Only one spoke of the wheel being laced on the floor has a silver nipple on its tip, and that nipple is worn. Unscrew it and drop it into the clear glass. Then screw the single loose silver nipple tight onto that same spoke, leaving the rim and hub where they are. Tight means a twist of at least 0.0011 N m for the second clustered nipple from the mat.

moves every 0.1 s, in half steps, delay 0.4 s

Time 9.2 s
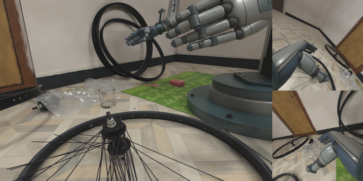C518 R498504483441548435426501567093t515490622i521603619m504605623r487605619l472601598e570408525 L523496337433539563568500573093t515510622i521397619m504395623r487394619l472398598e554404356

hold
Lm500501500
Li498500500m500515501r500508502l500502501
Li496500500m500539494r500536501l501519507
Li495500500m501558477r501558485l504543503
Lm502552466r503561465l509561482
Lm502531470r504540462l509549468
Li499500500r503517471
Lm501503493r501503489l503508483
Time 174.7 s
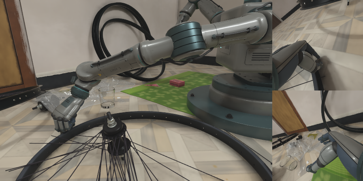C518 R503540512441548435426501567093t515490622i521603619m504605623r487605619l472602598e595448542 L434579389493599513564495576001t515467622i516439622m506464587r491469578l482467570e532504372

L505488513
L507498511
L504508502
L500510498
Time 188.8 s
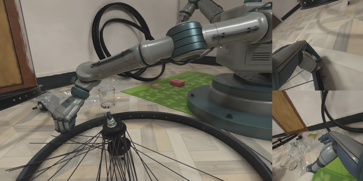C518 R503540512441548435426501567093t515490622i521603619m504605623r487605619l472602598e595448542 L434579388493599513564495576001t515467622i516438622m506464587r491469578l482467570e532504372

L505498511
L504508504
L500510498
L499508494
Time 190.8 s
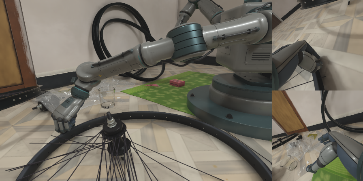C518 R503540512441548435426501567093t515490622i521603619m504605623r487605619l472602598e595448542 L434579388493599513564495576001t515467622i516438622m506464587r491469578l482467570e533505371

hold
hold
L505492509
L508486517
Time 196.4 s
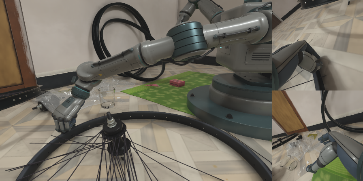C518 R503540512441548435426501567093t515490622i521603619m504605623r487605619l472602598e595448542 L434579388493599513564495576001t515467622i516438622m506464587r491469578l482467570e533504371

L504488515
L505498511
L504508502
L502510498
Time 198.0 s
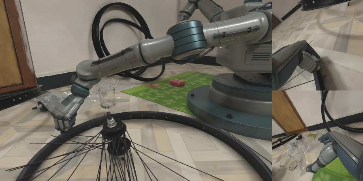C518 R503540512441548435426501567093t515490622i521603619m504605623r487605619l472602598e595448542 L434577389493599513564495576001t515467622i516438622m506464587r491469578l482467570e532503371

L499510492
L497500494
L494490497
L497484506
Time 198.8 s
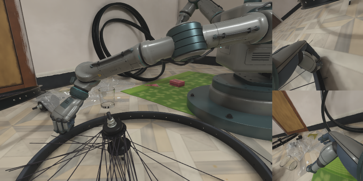C518 R503540512441548435426501567093t515490622i521603619m504605623r487605619l472602598e595448542 L434578387493599513564495576001t515467622i516438622m506464587r491469578l482467570e533504371

L499508494
L499508492
L499510492
L497504492
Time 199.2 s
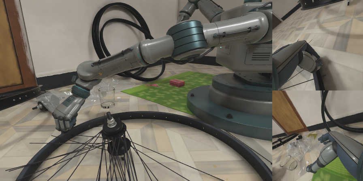C518 R503540512441548435426501567093t515490622i521603619m504605623r487605619l472602598e595448542 L435579389493599513564495576001t515467622i516438622m506464587r491469578l482467570e532503371

L495496493
hold
L498498500
hold
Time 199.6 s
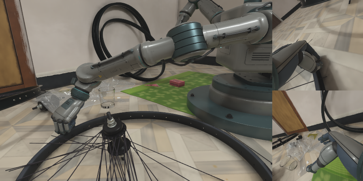C518 R503540512441548435426501567093t515490622i521603619m504605623r487605619l472602598e595448542 L434580387493599513564495576001t515467622i516438622m506464587r491469578l482467570e533504371

hold
L503492508
L508486517
L507492513
L504506504
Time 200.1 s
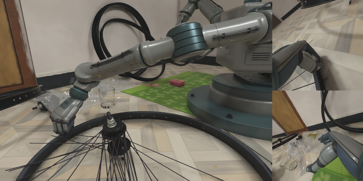C518 R503540512441548435426501567093t515490622i521603619m504605623r487605619l472602598e595448542 L434579387493599513564495576001t515467622i516438622m506464587r491469578l482467570e533504371

L500508498
L499508494
L499508492
L499508494
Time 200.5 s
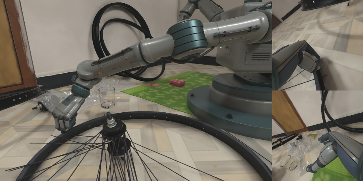C518 R503540512441548435426501567093t515490622i521603619m504605623r487605619l472602598e595448542 L435578389493599513564495576001t515467622i516438622m506464587r491469578l482467570e532503370

L497500494
L496490498
L499486506e500498498
L505490513e500500496
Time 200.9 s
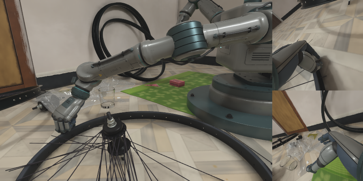C518 R503540512441548435426501567093t515490622i521603619m504605623r487605619l472602598e595448542 L434579388493599513564495576001t515467622i516438622m506464587r491469578l482467570e533504371

L505500509
L504506502
L500508498
L499508494
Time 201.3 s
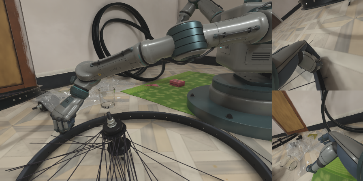C518 R503540512441548435426501567093t515490622i521603619m504605623r487605619l472602598e595448542 L434578388493599513564495576001t515467622i516438622m506464587r491469578l482467570e533504371

L499508494
L497508492
L497500494
L496490498
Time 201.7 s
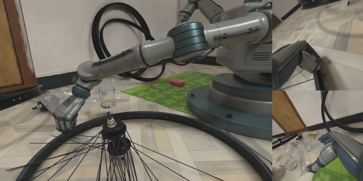C518 R503540512441548435426501567093t515490622i521603619m504605623r487605619l472602598e595448542 L435579389493599513564495576001t515467622i516439622m506464587r491469578l482467570e533504370

L499486506
L505490513
L505498511
L504506504
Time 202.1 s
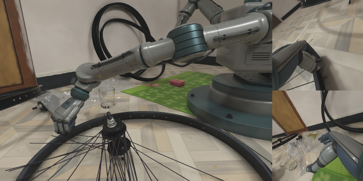C518 R503540512441548435426501567093t515490622i521603619m504605623r487605619l472602598e595448542 L434580387493599513564495576001t515467622i516438622m506464587r491469578l482467570e533505371

L502510498
L499508494
L497508492
L497508494
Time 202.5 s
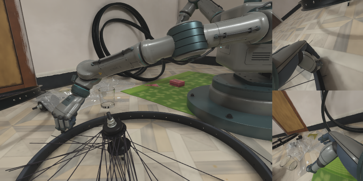C518 R503540512441548435426501567093t515490622i521603619m504605623r487605619l472602598e595448542 L435578389493599513564495576001t515467622i516438622m506464587r491469578l482467570e533504370

L497500494
L496490498
L499486506
L505490513
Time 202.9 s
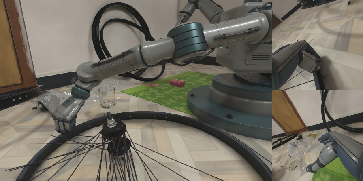C518 R503540512441548435426501567093t515490622i521603619m504605623r487605619l472602598e595448542 L435579388493599513564495576001t515467622i516438622m506464587r491469578l482467570e533505370

L505498509
L504506502
L502510498
L499508494
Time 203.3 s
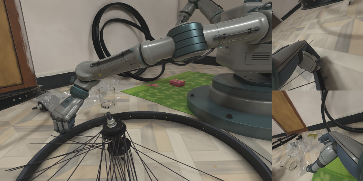C518 R503540512441548435426501567093t515490622i521603619m504605623r487605619l472602598e595448542 L434578388493599513564495576001t515467622i516438622m506464587r491469578l482467570e533504371

L497508494
L497510494
L497504494
L495496493
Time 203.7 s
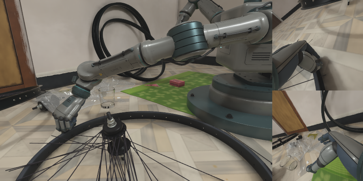C518 R503540512441548435426501567093t515490622i521603619m504605623r487605619l472602598e595448542 L435579389493599513564495576001t515467622i516438622m506464587r491469578l482467570e533504370

L496494496
hold
hold
hold
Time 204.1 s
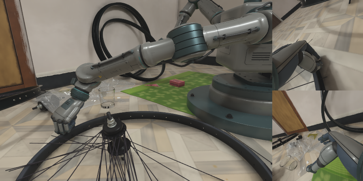C518 R503540512441548435426501567093t515490622i521603619m504605623r487605619l472602598e595448542 L434580387493599513564495576001t515467622i516438622m506464587r491469578l482467570e533505371

L503492508
L508486517
L506492515
L504506504
L502510498
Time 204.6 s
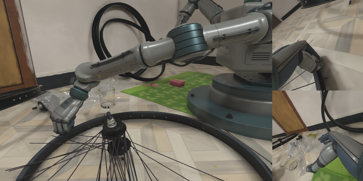C518 R503540512441548435426501567093t515490622i521603619m504605623r487605619l472602598e595448542 L434579387493599513564495576001t515467622i516438622m506464587r491469578l482467570e533505371

L499508494
L497508492
L499508492
L497500494
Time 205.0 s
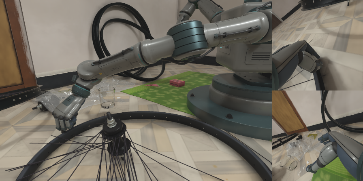C518 R503540512441548435426501567093t515490622i521603619m504605623r487605619l472602598e595448542 L435578389493599513564495576001t515467622i516438622m506464587r491469578l482467570e533504370

L494490497
L499486506
L505488513
L505498511
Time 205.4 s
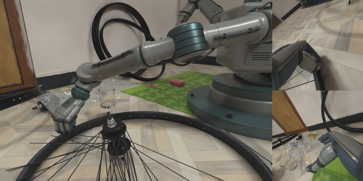C518 R503540512441548435426501567093t515490622i521603619m504605623r487605619l472602598e595448542 L435580388493599513564495576001t515467622i516438622m506464587r491469578l482467570e533505370

L504508504
L502512498
L499508494
L499508492
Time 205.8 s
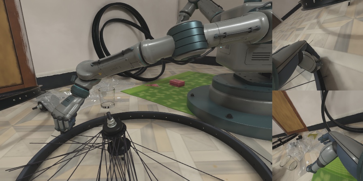C518 R503540512441548435426501567093t515490622i521603619m504605623r487605619l472602598e595448542 L435577389493599513564495576001t515467622i516438622m506464587r491469578l482467570e533503370

L499508492
L497500494
L494490497
L497486506
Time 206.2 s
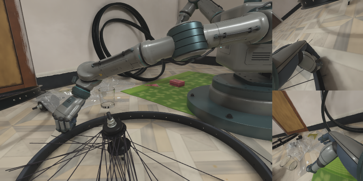C518 R503540512441548435426501567093t515490622i521603619m504605623r487605619l472602598e595448542 L435579388492599513564495576000t515467622i516439622m506464587r491469578l482467570e533504370

L505488513
L507498511
L504508504
L500510498
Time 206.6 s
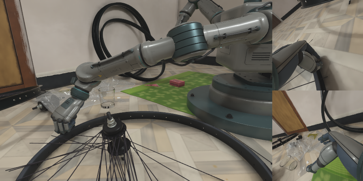C518 R503540512441548435426501567093t515490622i521603619m504605623r487605619l472602598e595448542 L434579387493599513564495576001t515467622i516438622m506464587r491469578l482467570e533504370

L499508494
L499508492
L499508492
L497500494
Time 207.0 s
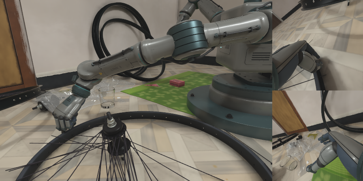C518 R503540512441548435426501567093t515490622i521603619m504605623r487605619l472602598e595448542 L435578389493599513564495576001t515467622i516438622m506464587r491469578l482467570e533503370

L494490497
L499486506
L505490513
L505498511
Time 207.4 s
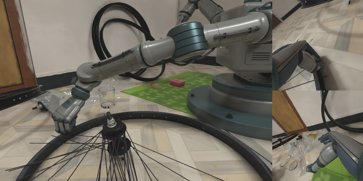C518 R503540512441548435426501567093t515490622i521603619m504605623r487605619l472602598e595448542 L435580387493599513564495576001t515467622i516438622m506464587r491469578l482467570e533504370

L504506504
L502510498
L499508494
L497508492
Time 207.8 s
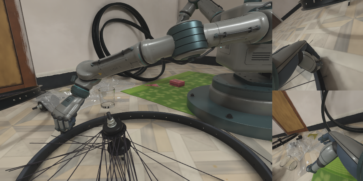C518 R503540512441548435426501567093t515490622i521603619m504605623r487605619l472602598e595448542 L435578389493599513564495576001t515467622i516438622m506464587r491469578l482467570e533503370

L499510492
L497504494
L495496493
L494494495
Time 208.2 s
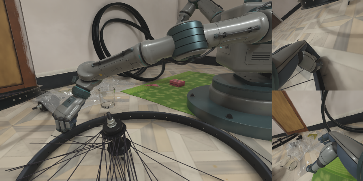C518 R503540512441548435426501567093t515490622i521603619m504605623r487605619l472602598e595448542 L435579388492599513564495576000t515467622i516439622m506464587r491469578l482467570e533504370

hold
hold
hold
L505492509
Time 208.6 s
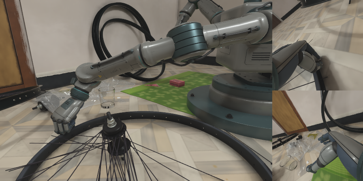C518 R503540512441548435426501567093t515490622i521603619m504605623r487605619l472602598e595448542 L434580387493599513564495576001t515467622i516438622m506464587r491469578l482467570e533504371

L508486517
L507492513
L504506504
L500510498
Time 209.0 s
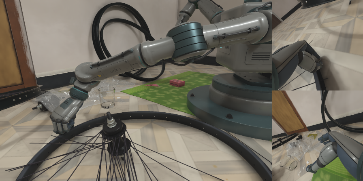C518 R503540512441548435426501567093t515490622i521603619m504605623r487605619l472602598e595448542 L434579387493599513564495576001t515467622i516438622m506464587r491469578l482467570e533504371

L499508494
L499508492
L499508492
L497500494
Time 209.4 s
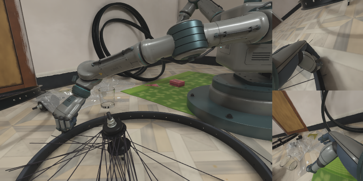C518 R503540512441548435426501567093t515490622i521603619m504605623r487605619l472602598e595448542 L435578389493599513564495576001t515467622i516438622m506464587r491469578l482467570e533503370

L496490498
L499486506
L505490513
L505500511
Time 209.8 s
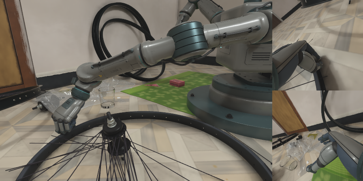C518 R503540512441548435426501567093t515490622i521603619m504605623r487605619l472602598e595448542 L435580387493599513564495576001t515467622i516438622m506464587r491469578l482467570e533504370

L504506502
L500508498
L499506494
L499508494
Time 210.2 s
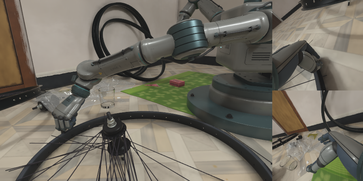C518 R503540512441548435426501567093t515490622i521603619m504605623r487605619l472602598e595448542 L435578389493599513564495576001t515467622i516438622m506464587r491469578l482467570e533503370

L497510492
L497502494
L496490498
L499484506
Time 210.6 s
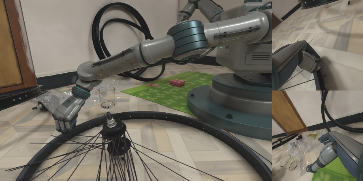C518 R503540512441548435426501567093t515490622i521603619m504605623r487605619l472602598e595448542 L435579388493599513564495576000t515467622i516439622m506464587r491469578l482467570e533503370

L505488513e500498496
L505498511
L504508502
L502510498
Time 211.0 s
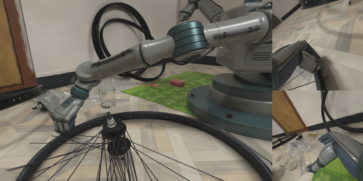C518 R503540512441548435426501567093t515490622i521603619m504605623r487605619l472602598e595448542 L434578387493599513564495576001t515467622i516438622m506464587r491469578l482467570e533504370

L499508494
L497508492
L497508494
L496500496
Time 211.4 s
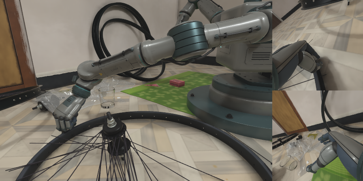C518 R503540512441548435426501567093t515490622i521603619m504605623r487605619l472602598e595448542 L435578389493599513564495576001t515467622i516438622m506464587r491469578l482467570e533504370

L496490498
L500486504
L505490513
L505498511
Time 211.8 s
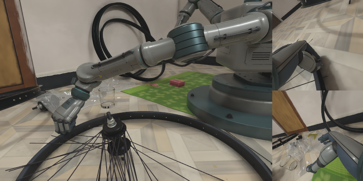C518 R503540512441548435426501567093t515490622i521603619m504605623r487605619l472602598e595448542 L435580387493599513564495576001t515467622i516438622m506464587r491469578l482467570e533505370

L504506504
L502510498
L499508494
L497508492
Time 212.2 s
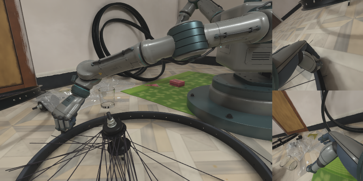C518 R503540512441548435426501567093t515490622i521603619m504605623r487605619l472602598e595448542 L435577389493599513564495576001t515467622i516438622m506464587r491469578l482467570e533504370

L497510492
L497504494
L495496493
hold
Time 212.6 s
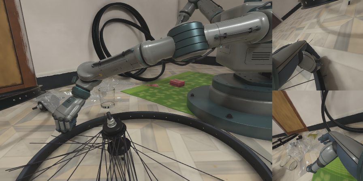C518 R503540512441548435426501567093t515490622i521603619m504605623r487605619l472602598e595448542 L435579388493599513564495576001t515467622i516439622m506464587r491469578l482467570e533504370

hold
hold
L505492509
L508486517
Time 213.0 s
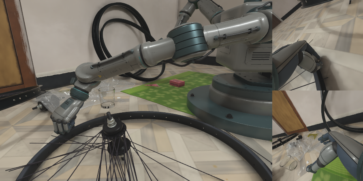C518 R503540512441548435426501567093t515490622i521603619m504605623r487605619l472602598e595448542 L434579386493599513564495576001t515467622i516438622m506464587r491469578l482467570e533505370

L507492513
L504506504
L502510498
L499506494
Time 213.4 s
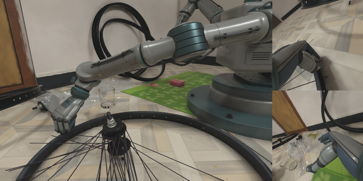C518 R503540512441548435426501567093t515490622i521603619m504605623r487605619l472602598e595448542 L435578388493599513564495576001t515467622i516438622m506464587r491469578l482467570e533504370

L497508492
L497508494
L496500496
L496490498
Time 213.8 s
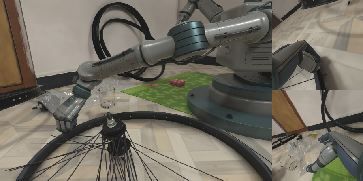C518 R503540512441548435426501567093t515490622i521603619m504605623r487605619l472602598e595448542 L435579389493599513564495576000t515467622i516439622m506464587r491469578l482467570e533504370

L500486504
L505488513
L505498511
L504508502
